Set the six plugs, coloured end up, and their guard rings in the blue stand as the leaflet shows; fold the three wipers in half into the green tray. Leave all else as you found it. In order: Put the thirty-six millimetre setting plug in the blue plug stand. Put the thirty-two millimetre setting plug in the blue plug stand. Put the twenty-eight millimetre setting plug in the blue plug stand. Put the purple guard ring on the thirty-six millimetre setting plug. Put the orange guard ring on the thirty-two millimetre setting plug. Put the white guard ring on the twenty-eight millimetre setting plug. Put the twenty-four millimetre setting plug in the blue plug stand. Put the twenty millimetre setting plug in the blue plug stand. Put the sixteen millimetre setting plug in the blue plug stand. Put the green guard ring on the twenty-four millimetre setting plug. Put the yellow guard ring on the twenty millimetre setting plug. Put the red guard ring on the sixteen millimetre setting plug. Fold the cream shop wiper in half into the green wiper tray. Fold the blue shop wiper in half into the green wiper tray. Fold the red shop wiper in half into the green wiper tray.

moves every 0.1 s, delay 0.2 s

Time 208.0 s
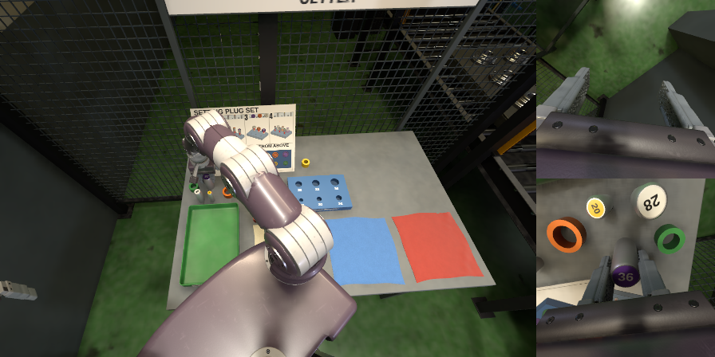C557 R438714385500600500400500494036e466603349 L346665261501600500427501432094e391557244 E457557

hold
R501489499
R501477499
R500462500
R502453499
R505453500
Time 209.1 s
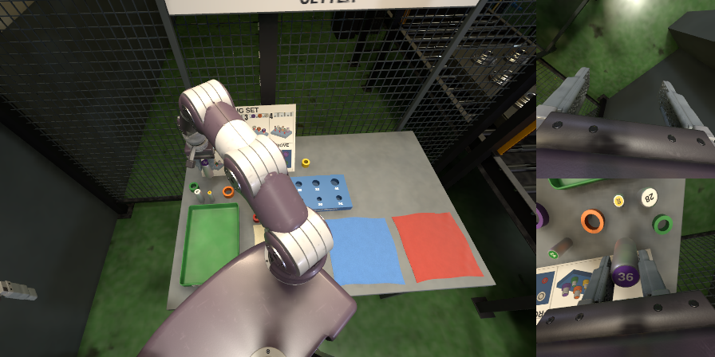C557 R445688385500600500400500494036e473579345 L346665261501600500427501432094e391557244 E457557

R543494500
R546497501
R547498501
R547499500
R547498500
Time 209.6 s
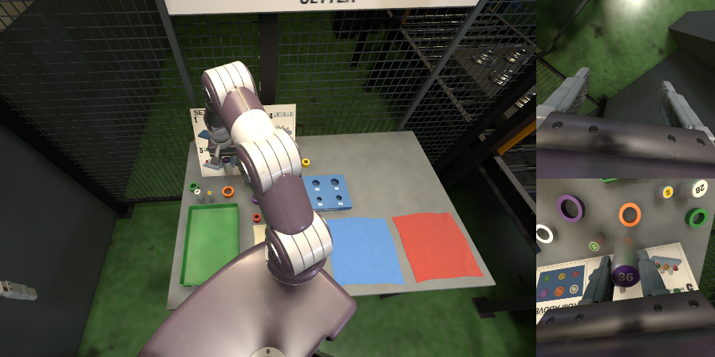C557 R468686385500600500400500494036e485572348 L346664261501600500427501432094e391557244 E457557

R547498499
R547498500
R546499500
R546498500
R546498500
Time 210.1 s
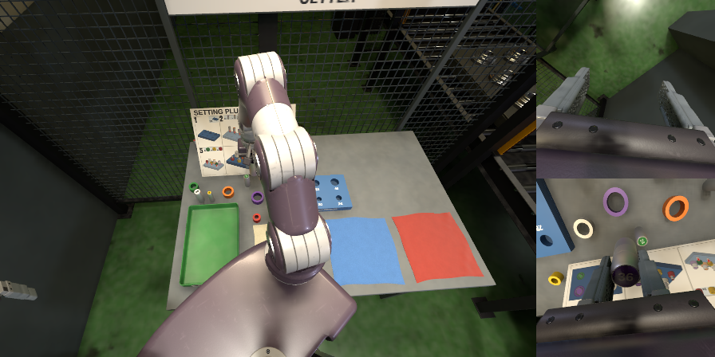C557 R492687385500600500400500494036e500569350 L346664261501600500427501432094e391557244 E457557

R547498500
R547498500
R547498500
R546498500
R546498500501500499500
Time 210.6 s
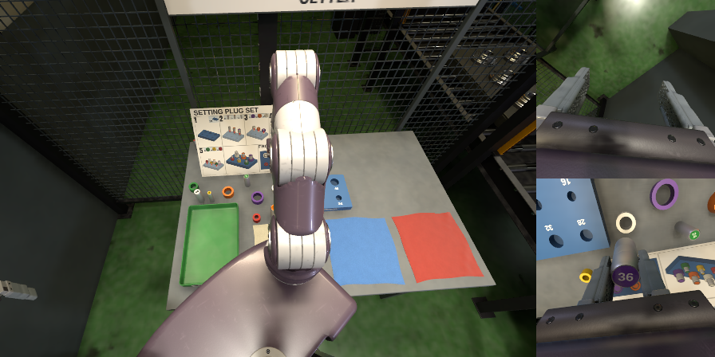C557 R517688385499600500400499494036e516569351 L346664261501600500427501432094e391557244 E457557

R547498500
R546498500
R546499500
R546500500
R546501501
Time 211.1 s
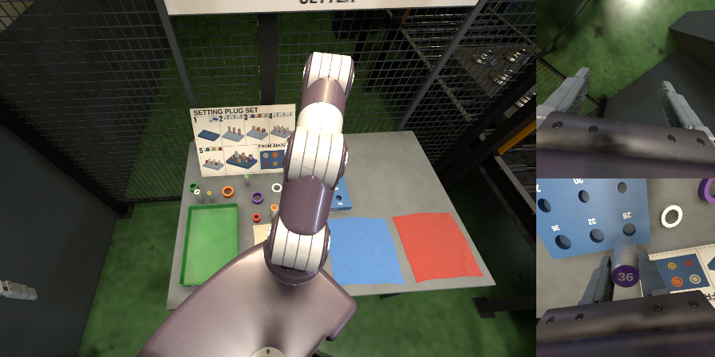C557 R541689385500600500400500494036e531571351 L346664261501600500427501432094e390557244 E457557

R546504501
R545506501
R545508500
R543509501
R534507500
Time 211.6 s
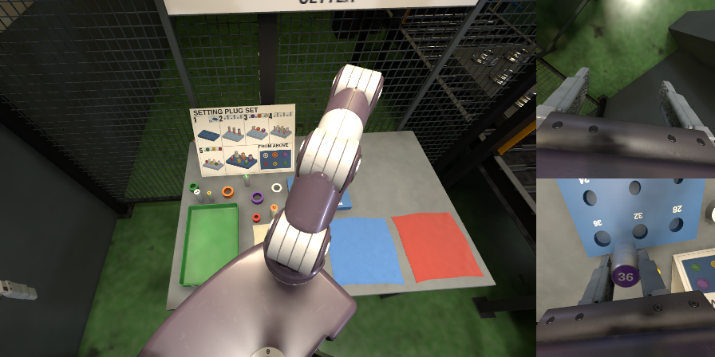C557 R565693386499600500400499494036e546578350 L345664261501600500427501432094e390557244 E457557

R524504500
R513499500
R504497499
hold
hold
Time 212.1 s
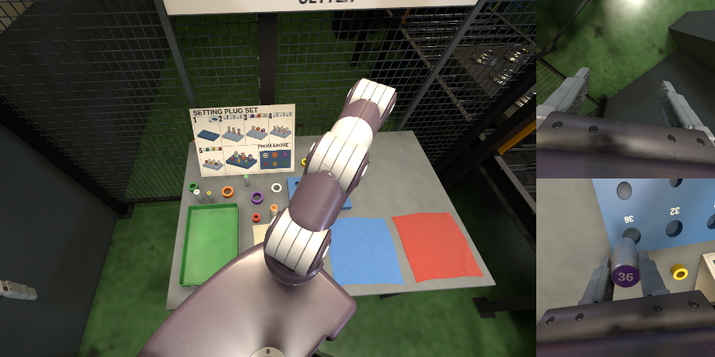C557 R576696386500600500400500494036e552584349 L345664261501600500427501432094e390557244 E457557

hold
hold
R498501499
R496505499
R494510498
